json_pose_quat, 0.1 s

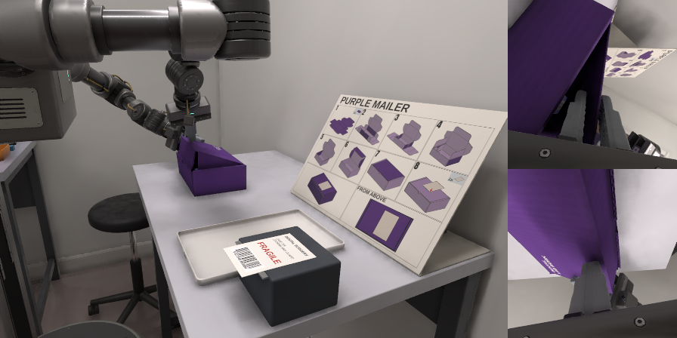R 431 32 140, 16 51 -85, -99 4 -16, 0. L 471 113 100, 49 -83 -24, 32 -8 94, 16. Base. Camera 221 -893 330, 39 87 -29, 92 -40 0
{"right": {"position": [0.431, 0.032, 0.140], "rotation": [0.247, -0.682, 0.676, 0.127], "gripper": 0.000}, "left": {"position": [0.471, 0.113, 0.100], "rotation": [0.609, 0.731, 0.296, 0.092], "gripper": 0.016}, "base": [0.000, 0.000, 0.000]}

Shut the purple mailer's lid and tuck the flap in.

{"right": {"position": [0.445, 0.031, 0.133], "rotation": [0.241, -0.679, 0.679, 0.138]}, "left": {"position": [0.471, 0.118, 0.100], "rotation": [0.609, 0.731, 0.294, 0.091], "gripper": 0.022}}
